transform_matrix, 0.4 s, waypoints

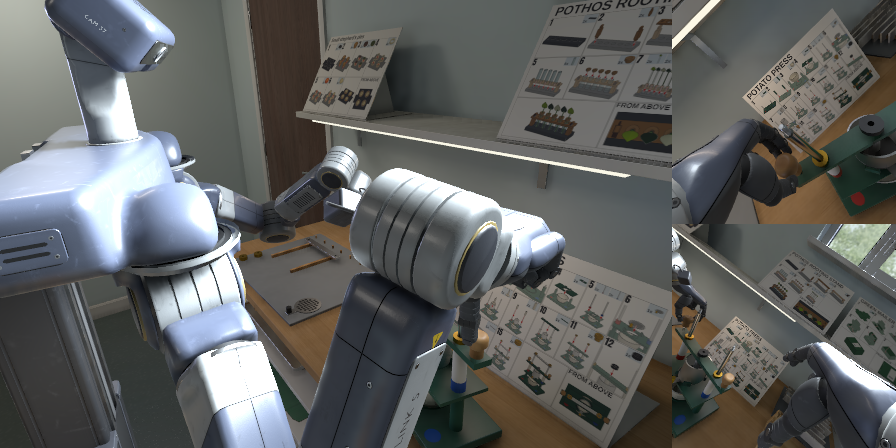R 380 -350 439, 36 24 -90, 84 34 43, 96, tips 15 -12 123, 24 105 124, 7 106 126, -10 40 66, -21 39 60. L 508 58 272, 0 -3 -100, -100 8 0, 27, tips 15 -26 124, 23 -68 125, 6 -68 125, -10 -43 56, -22 -42 51. Base. Camera 83 -641 675, 36 86 -37, 91 -40 -6
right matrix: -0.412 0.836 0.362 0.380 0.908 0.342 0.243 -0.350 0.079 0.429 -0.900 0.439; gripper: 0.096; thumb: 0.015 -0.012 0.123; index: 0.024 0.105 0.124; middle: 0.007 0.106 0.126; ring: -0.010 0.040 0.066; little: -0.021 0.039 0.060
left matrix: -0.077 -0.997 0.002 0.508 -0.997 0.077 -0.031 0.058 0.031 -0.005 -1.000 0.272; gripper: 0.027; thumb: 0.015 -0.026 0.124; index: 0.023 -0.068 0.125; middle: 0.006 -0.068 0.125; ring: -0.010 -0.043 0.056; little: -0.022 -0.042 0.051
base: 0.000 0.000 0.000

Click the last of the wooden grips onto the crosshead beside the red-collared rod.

right matrix: -0.412 0.836 0.362 0.380 0.908 0.342 0.242 -0.350 0.078 0.429 -0.900 0.440; middle: 0.007 0.107 0.126; ring: -0.010 0.040 0.065; little: -0.021 0.039 0.059
left matrix: -0.077 -0.997 0.002 0.507 -0.997 0.077 -0.031 0.060 0.031 -0.004 -1.000 0.271; gripper: 0.012; thumb: 0.016 -0.038 0.121; index: 0.023 -0.062 0.123; middle: 0.006 -0.062 0.123; little: -0.021 -0.042 0.051
